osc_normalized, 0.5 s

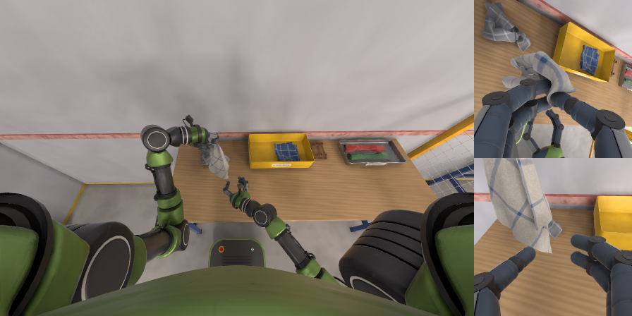R 412 13 252, 87 23 -44, 26 -97 -1, 41, tips 0 -29 146, 12 29 146, -12 28 147. L 505 105 452, 42 -34 -84, 16 -89 43, 0, tips 0 5 141, 12 -8 144, -12 -6 144. Base. Head 0 58. Camera 101 0 978, 53 0 -85, 0 -100 0

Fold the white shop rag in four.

[-0.002, 0.051, 0.009, 0.009, -0.058, 0.016, 0.36, 0.000, 0.000, 0.000, 0.000, 0.000, 0.000, 0.000, 0.000, 0.000, 0.000, 0.000, 0.000, 0.000, 0.000, 0.000, 1.00, 0.000, 0.000, 0.000, 0.000, 0.000, 0.000, 0.000, 0.000, 0.000, 0.000, 0.000, 0.000, 0.000, 0.000]
